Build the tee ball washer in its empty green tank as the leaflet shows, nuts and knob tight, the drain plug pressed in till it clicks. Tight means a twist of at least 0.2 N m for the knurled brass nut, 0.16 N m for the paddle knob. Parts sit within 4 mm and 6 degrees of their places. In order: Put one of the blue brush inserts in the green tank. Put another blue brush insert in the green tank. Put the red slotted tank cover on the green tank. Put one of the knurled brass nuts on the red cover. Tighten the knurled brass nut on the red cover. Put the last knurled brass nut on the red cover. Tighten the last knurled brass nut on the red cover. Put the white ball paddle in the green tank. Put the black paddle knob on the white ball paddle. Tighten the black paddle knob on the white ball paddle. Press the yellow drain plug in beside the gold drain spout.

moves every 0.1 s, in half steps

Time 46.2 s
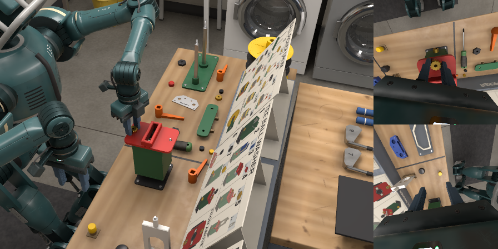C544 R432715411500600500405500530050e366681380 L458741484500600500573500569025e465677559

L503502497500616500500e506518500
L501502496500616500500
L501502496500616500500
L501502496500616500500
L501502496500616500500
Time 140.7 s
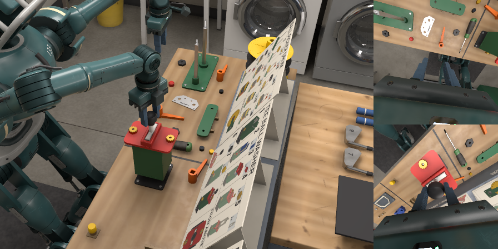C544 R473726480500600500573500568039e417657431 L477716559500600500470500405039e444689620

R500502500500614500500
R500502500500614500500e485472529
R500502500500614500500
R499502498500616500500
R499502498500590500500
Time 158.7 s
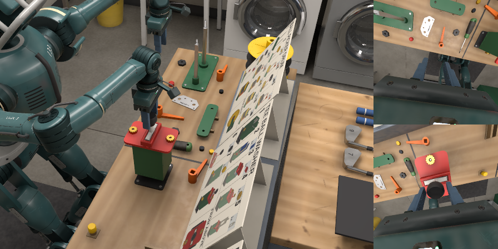C544 R473727479500600500469500405051e425679422 L477715559500600500470500405039e444689620

R501500502500434500500
hold
hold
R500500500500500500485
hold
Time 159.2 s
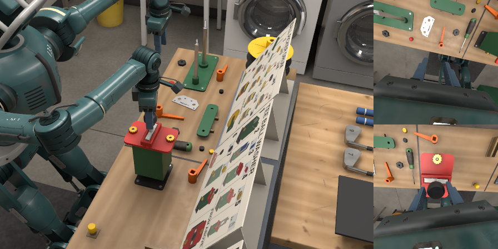C544 R473727480500600500498500400046e426680422 L477715559500600500470500405039e444689620

hold
hold
R500500500500508500496
R500500500500544500500e496488501
R500500500500584500500
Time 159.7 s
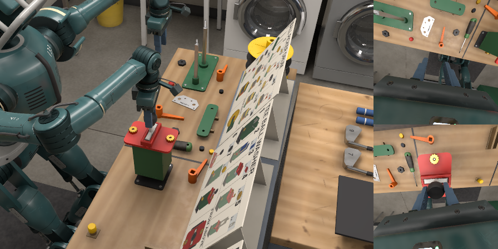C544 R473727480500600500477500403038e426679422 L477716559500600500470500405039e444689620

R500500500500604500500
R500500500500608500500
R500500500500610500500
R500500500500610500500e495482503
R500500500500608500500
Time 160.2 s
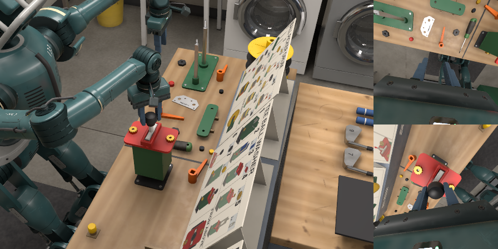C544 R473727480500600500406500465038e424676423 L477715559500600500470500405039e444689620

R500500500500608500500
R500502500500608500500e493480504
R500502500500608500500
R500502500500610500500
R500502500500608500500
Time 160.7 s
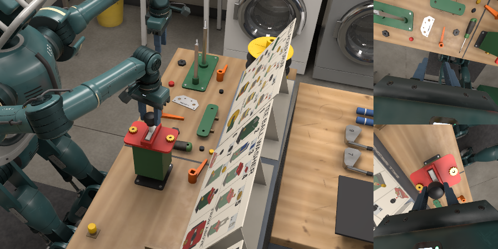C544 R473727480500600500419500559038e423671424 L477716559500600500470500405039e444689620

R500502500500610500500e490476509
R500502500500608500500
R500502500500608500500
R500502500500610500500
R500502500500610500500
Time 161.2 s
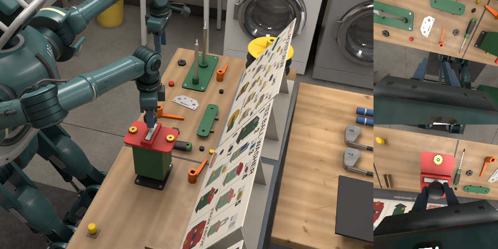C544 R473727480500600500505500600038e421665427 L477715559500600500470500405039e444689620

R500502500500608500500e489472513
R500502500500608500500
R500502500500610500500
R500502500500612500500
R500502500500608500500
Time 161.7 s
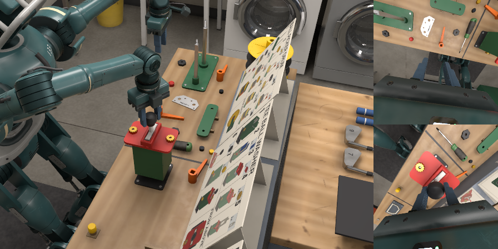C544 R473727480500600500585500553039e418658431 L477716559500600500470500405039e444689620

R500502500500584500500
R500500500500558500500
R500500500500536500500
R500500500500520500500
R500500500500510500500
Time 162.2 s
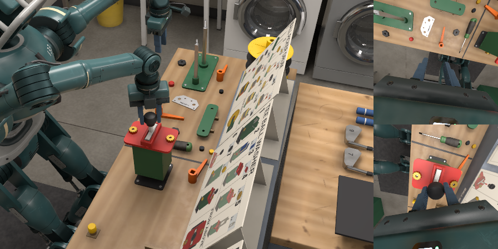C544 R473727480500600500599500517038e417655433 L477716559500600500470500405039e444689620

hold
hold
R500500500500502500515
hold
hold
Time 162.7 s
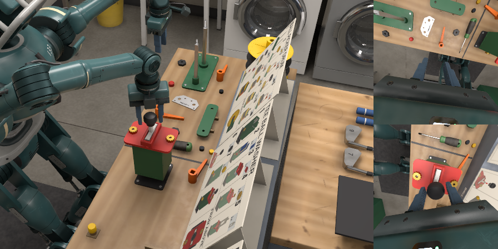C544 R473727480500600500599500516053e417655433 L477715559500600500470500405039e444689620

hold
hold
hold
R499472498
R497444495498496501493
R486434479493482498500
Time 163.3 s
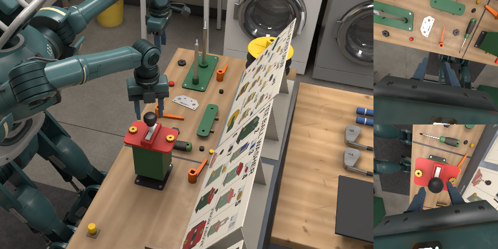C544 R473720479500600499598500518049e415654433 L477716559500600500470500405039e444689620

R472444458488464495500e458468474
R457468433483444492500e445472451
R449498418481430491500e439484429
R449528418480422487500
R453548426481422482500
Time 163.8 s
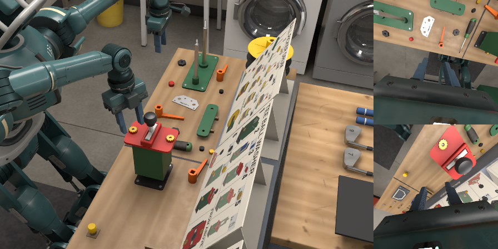C544 R462716463512599488578498563046e401648419 L477715559500600500470500405039e444689620

R457562433484422479500
R462570438486424479500
R463572441488424478500
R463572446492424477500
R461570446496424476500e409606394
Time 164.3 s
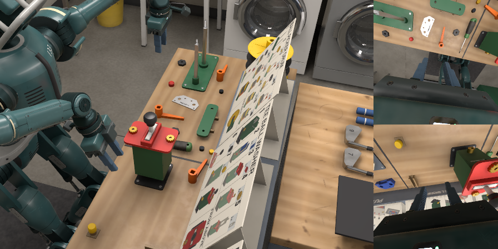C544 R452734446539592495517498598046e384661394 L477716559500600500470500405039e444689620

R459568449500426475500
R463564454502432477500
R465558462505438480500e379628452
R467554463505440482500e386622475
R469550463508444483500e399598494
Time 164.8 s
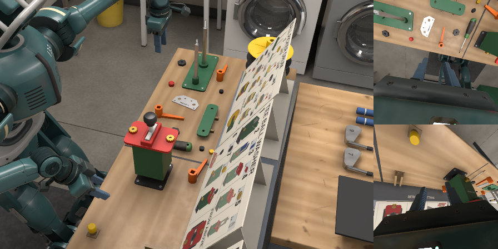C544 R441752434550581529453498588046e354693377 L477716559500600500470500405039e444689620

R470548465508448485500e420566503
R471546469509450487500e442540509
R468550467509448487500
R468552467509450487500
R475550476507462488500
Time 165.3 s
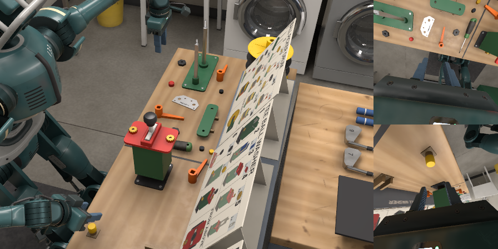C544 R433766425540572556419498559046e341704379 L477715559500600500470500405039e444689620

R486546487504478493500
R495532495501488498500
R498516499
hold
hold
hold
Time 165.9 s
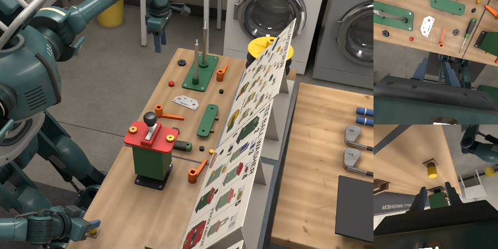C544 R431771424537571560415499553046e343704378 L477715559500600500470500405039e444689620

R501518498499500498500
R501538498
R499548498
R500542500
R500526500e511504501
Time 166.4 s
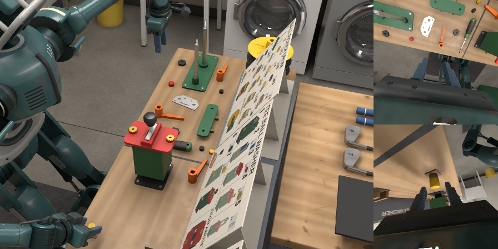C544 R431780424538570560415500553046e347704377 L477716559500600500470500405039e444689620

Re501506502
R500500500
R500498500498500501460
R500500500498500501460
R500500500500500500460
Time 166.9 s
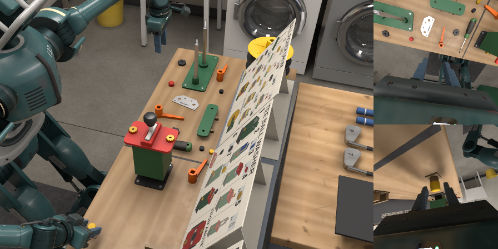C544 R431781424538571560415501553034e347704377 L477715559500600500470500405039e444690620

R500500500500500500466
hold
hold
hold
hold
R496476507496496501500
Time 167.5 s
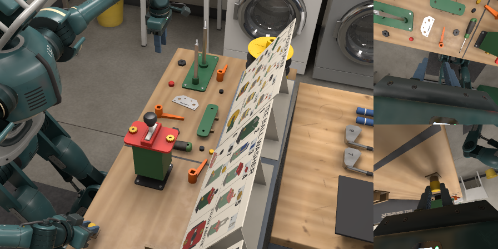C544 R431781424537571559415501553022e347704377 L477716559500600500470500405039e444690620

R486458518490488503500
R464464543475470509500
R449484564460452513500
R446500575449442512500e568484492 Le502500499
R449506580444438509500e606478494
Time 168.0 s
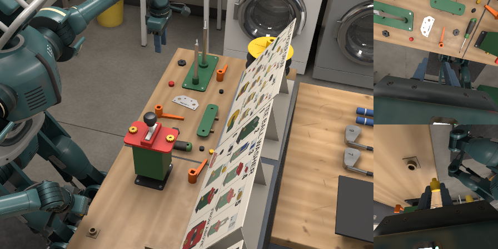C544 R422774436515587546403504523022e352702377 L477715559500600500470500405039e444690620

R465508584443436503500
R487508582443436495500e688474528
R506508583445438488500e700510558
R522506587447438481500e700540589
R534502588450440476500e688532619 Le500500500
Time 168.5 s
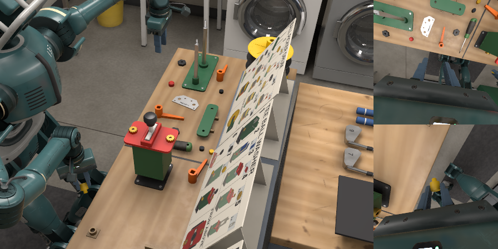C544 R421776461509600497410506458022e399702388 L477715559500600500470501405039e444690620

R545500583453440473500
R556500578454438469500
R568498575457438464500
R579496570462438459500
R585494562468440457500
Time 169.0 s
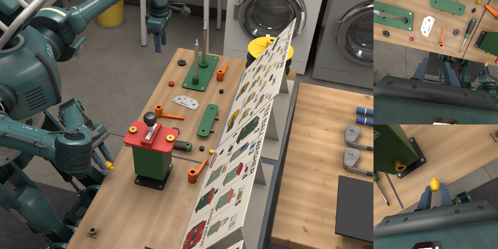C544 R439776480548584475448504415022e431700425 L477716559500600500470501405039e444690620

R573494547476450465500
R552494532483464476500
R530496519490480486500
R517498510495490491500
hold
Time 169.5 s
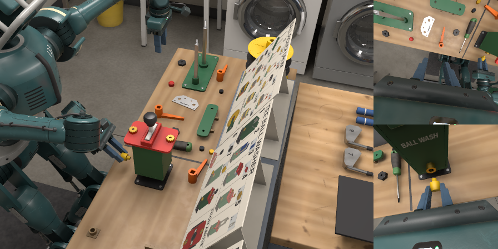C544 R449775487567572479469501405022e434697438 L477716559500600500470500405039e444690620

R502500501
hold
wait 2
R502500499498498501500
R506496498
R508494498
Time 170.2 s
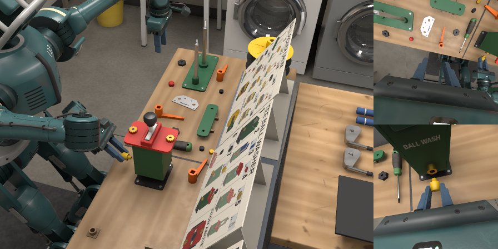C544 R450774487567571479471500404022e434696438 L477716559500600500470500405039e444690620

R510494497
R510494497
R510494497
R510496497
R512496497
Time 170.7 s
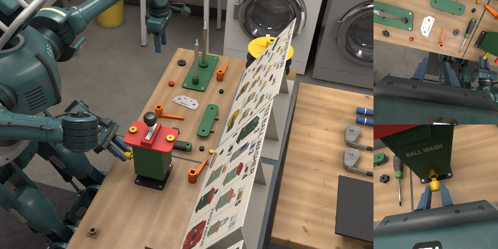C544 R452773486567571479471500404022e434695436 L477716559500600500470500405039e444690620

R512498497
R512500497
R512500497498500499500
R514500496
R515500496
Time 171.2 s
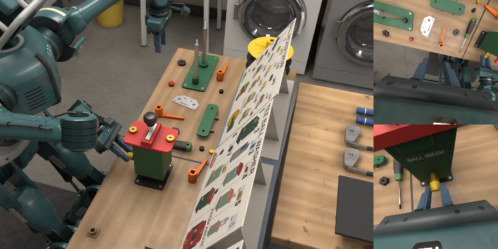C544 R455773485567571479471499404022e434694436 L477715559500600500470500405039e444690620

R517500495
R519502495
R523502494
R527502493
R525502493
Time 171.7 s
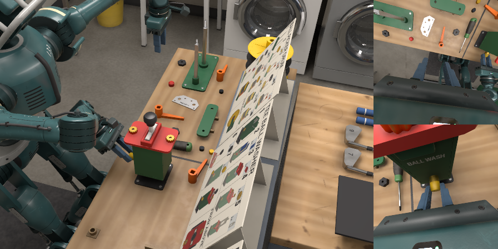C544 R456773485566572479471499404022e433693435 L477715559501600500470500405039e444690620

R527502493
R527502493501502496500
hold
hold
R521502494
R515502496
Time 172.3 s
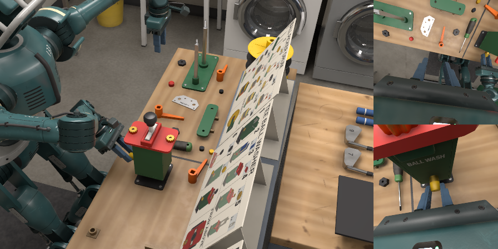C544 R456773485566572479471499404022e433693434 L477715559501600500470500405039e444690620

R512502497
R506502498
R500502500
R495502503
hold
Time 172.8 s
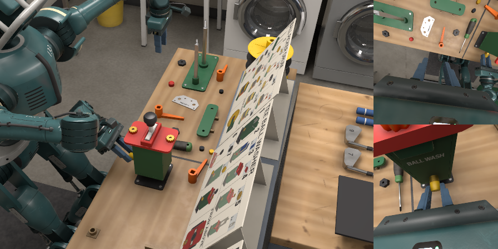C544 R456773485568570478470500405022e434694435 L478716559500600500470500405039e444690620

hold
hold
R500500500500500500500
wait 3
R498500501500500500523
hold
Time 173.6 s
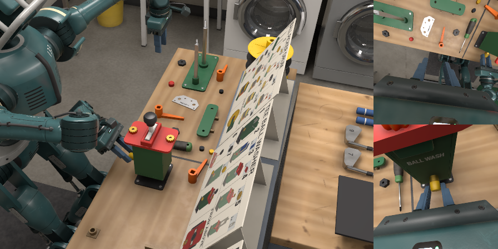C544 R456773485568570478470499405030e434694435 L477715559500600500470500405039e444690620

hold
hold
hold
hold
R490496501501500502500
R462484506501498504500
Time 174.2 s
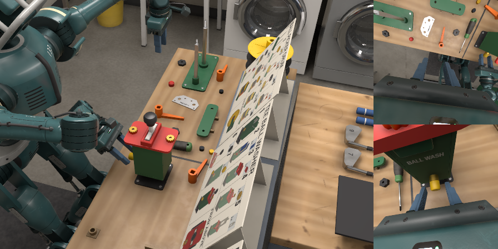C544 R455772485567571478470499405045e434694435 L477716559500600500470500405039e444690620

R441470497503498510500
R438460471506500521500
R447456442508502531500
R454456428512500536500
R459458426512500536500
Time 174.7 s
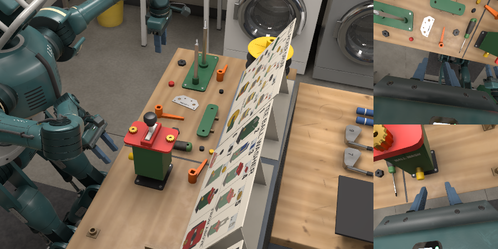C544 R440763476552584484471499404045e425685418 L477716559500600500470500405039e444690620

R461456426512500536500
R463458431512500536500
R467464440510500530500
R476474457506500523500
R488486478503500512500
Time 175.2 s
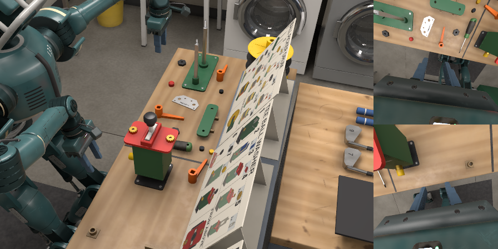C544 R431753460526596493471501404045e401680393 L477715559500600500470500405039e444690620

R498496494501500504500
hold
hold
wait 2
R501500498
hold
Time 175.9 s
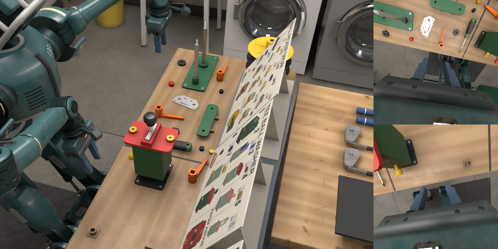C544 R431752459524597493471501404045e400680392 L477716559500600500470500405039e444690620

hold
hold
hold
hold
hold
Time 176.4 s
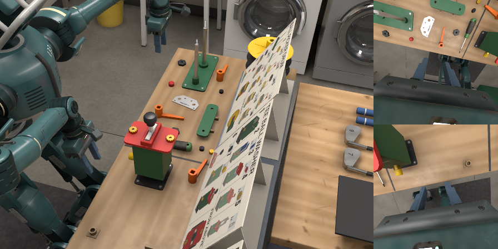C544 R431752459525597493471501404045e400680392 L477715559500600500470500405039e444690620

hold
hold
hold
hold
hold
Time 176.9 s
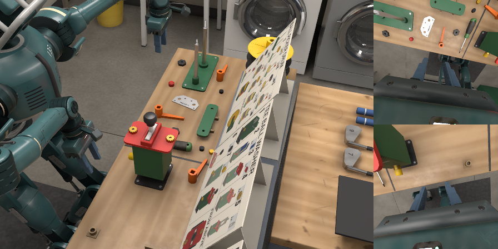C544 R431752459525597493471501404045e400680392 L477716559500600500470500405039e444690620

done
